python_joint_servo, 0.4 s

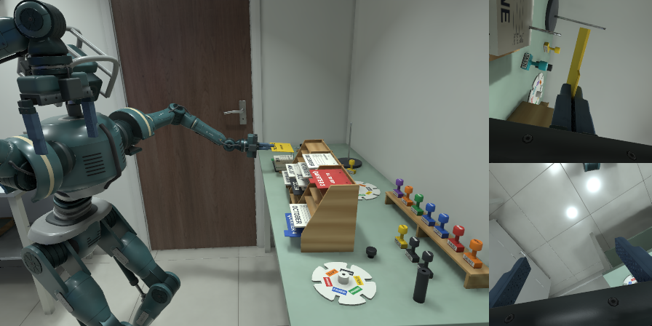R joints -8 136 37 88 -42 109 -154, 356 -323 447, 0 0 -100, 0 100 0, 110. L joints 44 94 -78 82 -71 -28 82, 490 689 142, 94 32 -9, 9 3 100, 2. Torso joints 323. Base. Camera 878 -765 594, -33 88 -33, 94 33 -4
right.servo_j([-0.146, 2.378, 0.652, 1.543, -0.729, 1.895, -2.683])
right.gripper.move(0.110)
left.servo_j([0.770, 1.634, -1.361, 1.423, -1.247, -0.488, 1.423])
left.gripper.move(0.002)
torso.move(0.323)
base.move(0.000, 0.000, 0.000)

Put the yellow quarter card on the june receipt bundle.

left.servo_j([0.747, 1.496, -1.357, 0.958, -1.895, -0.508, 2.133])
left.gripper.move(0.000)
